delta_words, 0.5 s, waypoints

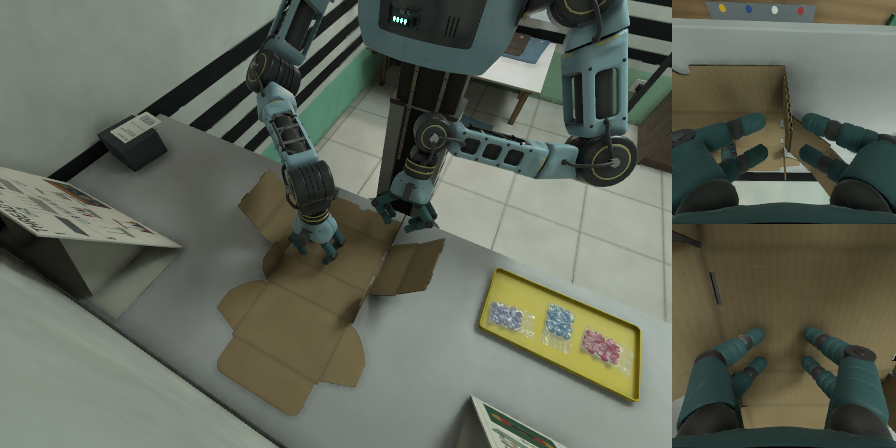R -46 635 373, 0 100 0, 89 0 -46, 40, tips 19 -28 131, 19 28 131, -19 28 131, -19 -28 131. L 136 608 412, -20 91 -38, 88 0 -47, 30, tips 19 23 109, 19 -24 109, -19 -24 109, -19 23 109. Base. Camera 653, -1 82 57, 100 1 0

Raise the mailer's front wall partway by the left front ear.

R down 11 away 1 cw 1 open 4t500499501i500503501m500504501r500497502 L down 4 near 1 tipaway 0 close 9t500495500i500505500m500505500r500495500 B500500500
